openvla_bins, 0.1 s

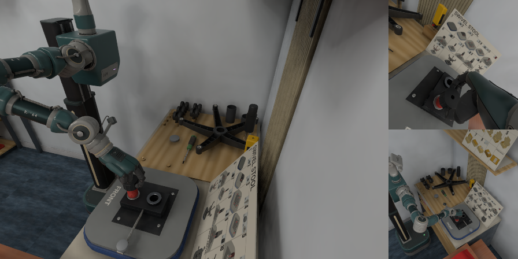R -213 170 707, -3 83 56, 97 16 -19, 46, tips 15 15 124, 24 77 126, 6 76 125, -10 43 56, -22 41 51. Base. Camera 1429, 2 -82 -57

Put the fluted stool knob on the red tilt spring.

128 129 129 128 144 139 83 128 128 128 128 128 128 128 128 128 128 128 128 128 128 128 128 128 128
